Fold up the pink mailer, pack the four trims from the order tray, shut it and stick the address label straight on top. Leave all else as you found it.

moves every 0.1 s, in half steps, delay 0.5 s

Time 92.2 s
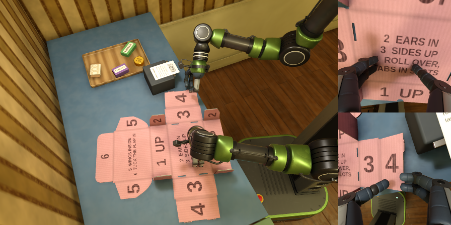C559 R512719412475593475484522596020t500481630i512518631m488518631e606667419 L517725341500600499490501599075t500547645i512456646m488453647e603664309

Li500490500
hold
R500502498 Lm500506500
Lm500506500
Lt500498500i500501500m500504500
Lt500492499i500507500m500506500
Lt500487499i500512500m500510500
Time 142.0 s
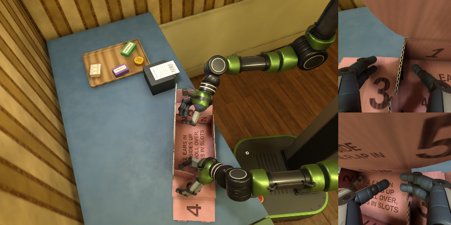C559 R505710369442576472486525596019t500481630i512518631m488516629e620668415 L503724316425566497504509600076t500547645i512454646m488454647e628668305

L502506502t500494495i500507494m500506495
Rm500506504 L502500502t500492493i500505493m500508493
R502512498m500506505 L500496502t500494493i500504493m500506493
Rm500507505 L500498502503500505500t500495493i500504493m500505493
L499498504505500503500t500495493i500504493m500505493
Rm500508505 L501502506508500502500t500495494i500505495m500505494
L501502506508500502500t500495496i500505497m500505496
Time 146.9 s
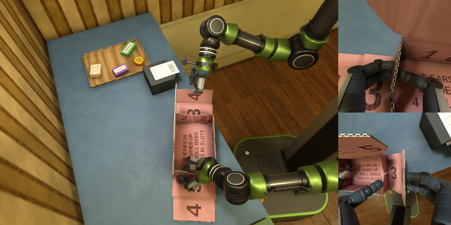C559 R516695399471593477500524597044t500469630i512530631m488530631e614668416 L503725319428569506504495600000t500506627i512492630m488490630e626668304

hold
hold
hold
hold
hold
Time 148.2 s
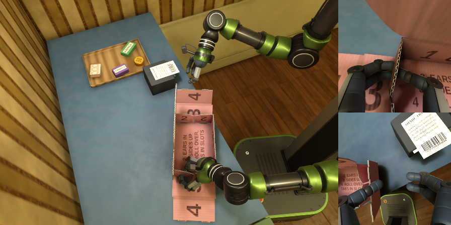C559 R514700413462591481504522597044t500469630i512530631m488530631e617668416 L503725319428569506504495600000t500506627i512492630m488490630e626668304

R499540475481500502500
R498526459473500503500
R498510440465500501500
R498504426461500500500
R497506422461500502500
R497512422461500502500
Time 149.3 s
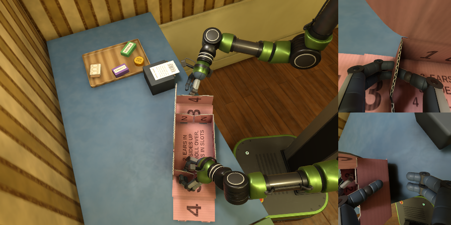C559 R512710396460578452503553585044t500469630i512530631m488530631e618668416 L503725319428569506504495600000t500506627i512492630m488490630e626668304

R499498463527500499500
R498500469527500499500
R498502471527500499500
R498506467533500498500
R499512465539500498500
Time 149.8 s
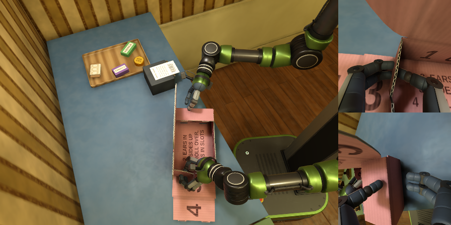C559 R512712382460575447503559581044t500469629i512530631m488530631e619668415 L503725319428569506504495600000t500506627i512492630m488490630e626668304

R498518469545500499500
R498522479543500498500
R498518489531500500500
hold
Rt500499501
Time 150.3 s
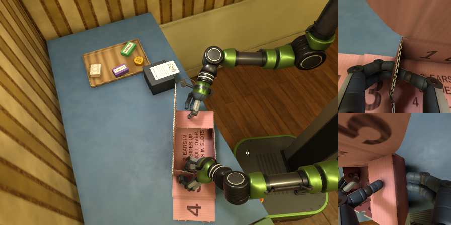C559 R511713376461585465504540592044t500469629i512530631m488530631e620668415 L503725319428569506504495600000t500506627i512492630m488490630e626668304

hold
Rm500499500
Ri500496500
R498510500502502502500i500495500m500500501
R494518499503502505500i500498500
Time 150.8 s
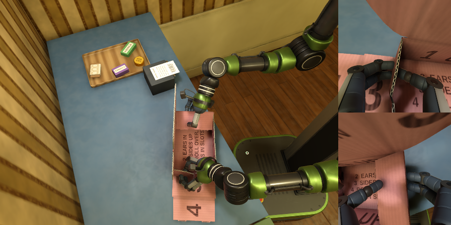C559 R511716373461591485504517598045t500469629i512530631m488531631e618668414 L503725319428569506504495600000t500506627i512492630m488490630e626668304

R492524500506502509500t500505498i500498499m500497499
R489524502507502516500
R489522504506502520500t500505498
R489520506506504522500i500498500m500497500
R488518508506504524500t500502500i500498500
R488518508507502524500t500502500i500498500m500498500
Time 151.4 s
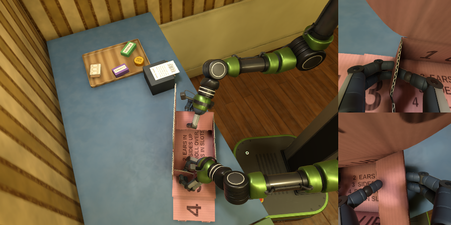C559 R510718373459590488505516599044t500468630i512529631m488531631e618668414 L503725319428569506504495600000t500506627i512492630m488490630e626668304

R490518508508502522500t500503500i500498500m500498500
R490516508507502518500
R492516509507502516500i500498500
R492516509506502511500t500503500m500498500
R494518509506500509500t500504500i500498500
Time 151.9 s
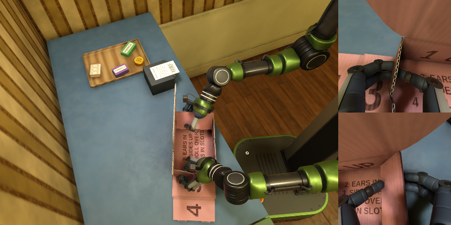C559 R507722374443582493504511599036t500473628i512526630m488527630e623668415 L503725319428569506504495600000t500506627i512493630m488490630e626668304

R496522509507500507500i500498499m500497499
R496526509t500505499i500497499
R498502500498500500500t500505498m500497499 L498502502500500500500
Rt500506498i500497499m500497499
Rt500507498i500497499m500497499
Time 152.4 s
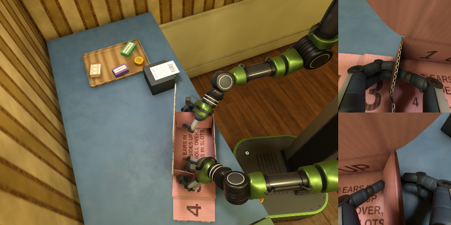C559 R506724375436577498505507600033t500474628i512524630m488524630e624668416 L503725319428569506504495600000t500506627i512493630m488490630e626668304

R500500502t500507498i500496499m500497499
Rt500507498i500496499m500496499
Ri500495499m500495499
R504504503t500507498i500495499m500494499
R505516507501498504500t500508497i500494498 L506510499503500507500
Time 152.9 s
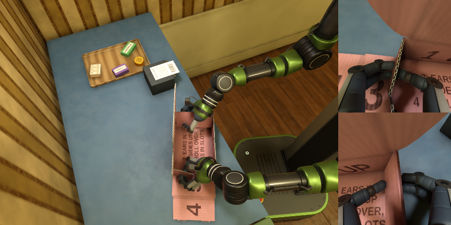C559 R505724375436577498505506600026t500478627i512520629m488521629e624668415 L503725319429570506504495600000t500506627i512493630m488490630e626668304

R506530511503498507500t500509496i500493498m500493498 L508518500502500511500
R508536512t500509496m500493498
R508540512t500510496i500493498m500493498
R506540509t500510495i500493498m500493498
R506536509495494507500
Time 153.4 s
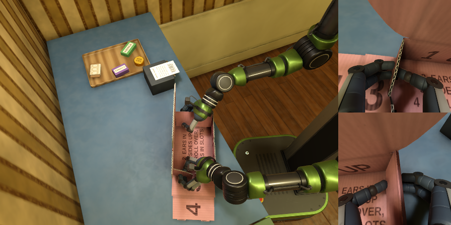C559 R505724375436576499505506600023t500480628i512519629m488520629e624668416 L503725319428569506504495600000t500506627i512493630m488490630e626668304

R507528507487496504500t500511495i500492498m500493498
R507518507480498496500
R507512507474496487500t500511494i500491497m500492497
R508506502471492482500t500512494i500491497m500491497 L504516503502500509500
R506502501478490487500 L504516501
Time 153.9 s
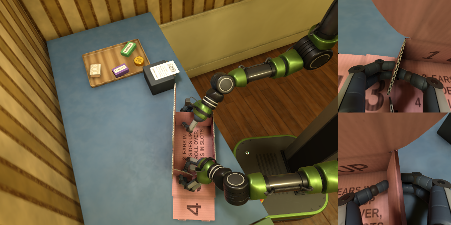C559 R505725376435576503505500600018t500482627i512517629m488517628e623668415 L503725318427568506504495600000t500506628i512494630m488490631e626668304

R506502499485494491500 L504516501
Rt500514492m500491496
hold
R502502498496498499500
hold
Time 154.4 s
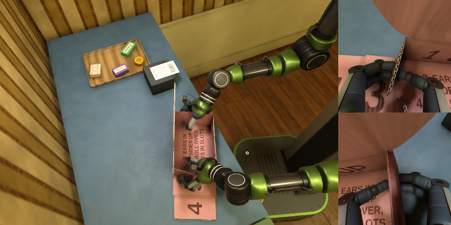C559 R506725377444583493505512599016t500483628i512515628m488517629e621668415 L503725319425566507504495600000t500506626i512494630m488489630e627668305

hold
L504514501t500492495i500507496m500508496
R502502498 L504512501t500497499i500503499m500503499
L504508501t500501500i500499500m500499500
L504506501t500502500i500498500m500498500
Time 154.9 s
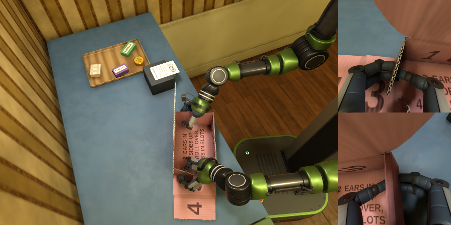C559 R506725377445583490504515599016t500483628i512515628m488517629e621668415 L503725319425566507504495600000t500506626i512494630m488489630e627668305

L504498501t500503500i500497500m500497500
L502484500500500500500t500504500i500496500m500496500
L504458499495500497500t500514501i500485500m500487500
L504432499491500494500t500519502i500481500m500477501
L508416500491500484500t500527512i500473510m500473513
Rt500512492i500491498m500490496 L516414503493502472500t500525517i500474516m500475516
L521426506497502463500m500486513
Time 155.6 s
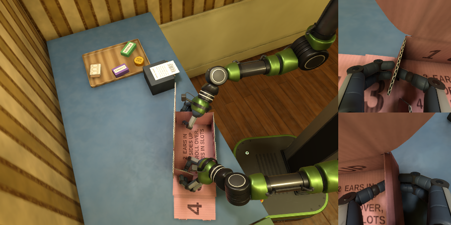C559 R506725377446583490504515599015t500483628i512515628m488516629e621668415 L503725319425566507504494600003t500509627i512491630m488487630e628668305

L526440513500502459500
L531458527506502458500t500505503i500497503
L537472540512504462500
L541482549516506462500
L541486551518506463500
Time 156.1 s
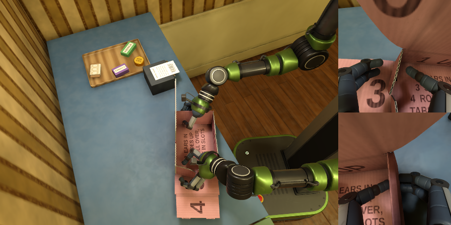C559 R506725377446583489504515599013t500485627i512515629m488516629e621668415 L505710319433574504505499600064t500539641i512460642m488456643e627668305

L540488553518506461500
L540488553518506461500
L540488553518506463500
L540490553518506463500
L540494555518506463500
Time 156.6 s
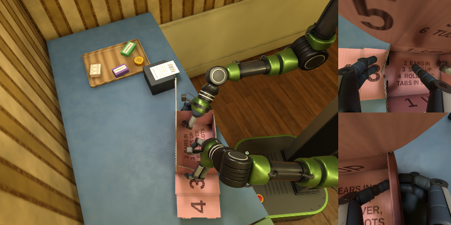C559 R506725377446583489504515599013t500485627i512514629m488515629e621668415 L513703327459590511506490599076t500547645i512454647m488454646e620668305

L537504558518506463500
L530536563514506472500
L520568563509504484500
L513586560
L506586552502500498500
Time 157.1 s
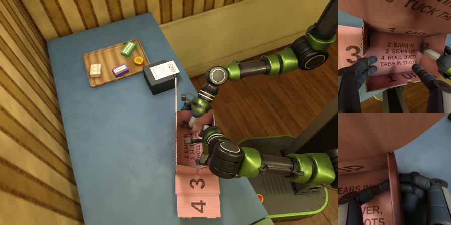C559 R506725377446583489504515599013t500485627i512514629m488515629e621668415 L523701339487596525505475597076t500547645i512454647m488454646e614667305

L502572541
L502558529
L501544516
L502536509500500500500
L503528505i500499500
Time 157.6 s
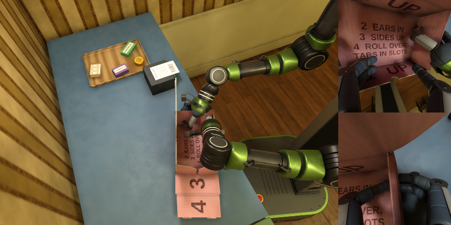C559 R506725377446583489504515599012t500485627i512514629m488515629e621668415 L528712353504594533504467594076t500547645i512454647m488454646e611666307

Li500498501
Lm500499502
Li500497502
Li500496502m500498502
Rt500510494i500494497m500492497 Lt500503500i500493502m500495502
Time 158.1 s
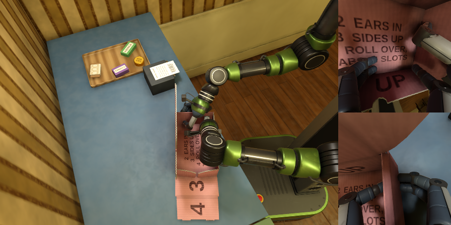C559 R506726377446583490504515599013t500485628i512514630m488516629e621668415 L528721357503595532503468595075t500547645i512456646m488455646e610666308

Rt500503498i500498499m500497499 Lt500511500i500483502m500485502
Rt500499500i500501500m500501500 L503524507t500515500i500476501m500482502
Rt500499500i500502500 Li500474500m500478501
Rm500501500 L504528501i500473498m500476499
Ri500501500m500501500 Lt500506499i500472496m500475497
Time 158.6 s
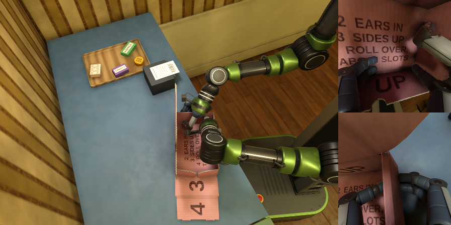C559 R506726377446583490504515599013t500485628i512513630m488516629e621668415 L528722357503595530503470595075t500547646i512456645m488455645e610666309

Rt500501499 Lt500508499i500471495m500474496
Rm500499500 Lt500510498i500469493m500473494
Rm500499500 Lt500511498i500468492m500471493
Rt500502498 Lt500513497i500466491m500470492
Lt500515497i500465490m500468492
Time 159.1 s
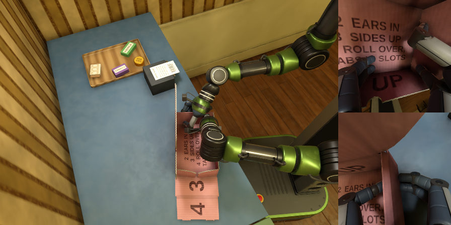C559 R507725377446583489504516599017t500482629i512515630m488517629e621668415 L528720359502596529503471596089t500555647i512450648m488449649e610666309

Lt500516497i500463490m500467491
Rt500502499 Lt500517496i500463489m500466490
Lt500518496i500465488m500465489
Lt500519495i500465487m500468489
R498500500 L505536495m500471489
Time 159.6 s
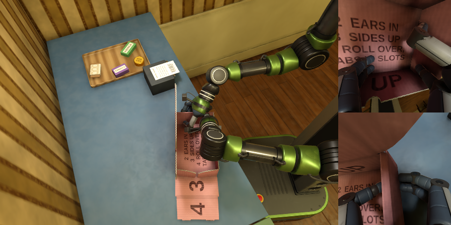C559 R507725377446583489504516599017t500482628i512515630m488516629e621668415 L528720359502596529503471596090t500555647i512448648m488447648e610666309

R498496500 L504534499t500520494
R500490498501500496500 L505534503t500511497i500500501m500481495
R504480499500498492500 L507532505t500498500i500521510m500497500
R511452498501498486500t500500501 L507532507t500492501i500529512m500505502
R518424502502498480500 L506532509t500491501i500527509m500507502
